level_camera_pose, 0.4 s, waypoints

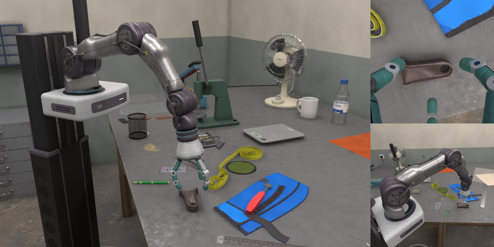R 22 458 835, 15 98 -12, -41 -5 -91, 75, tips 0 -44 123, 38 22 123, -38 22 123. Camera 1386, 0 32 95, 100 1 0
R506614459515598488459495409075t500500500i500500500m500500500

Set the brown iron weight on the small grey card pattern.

R505629460507600494459497409076
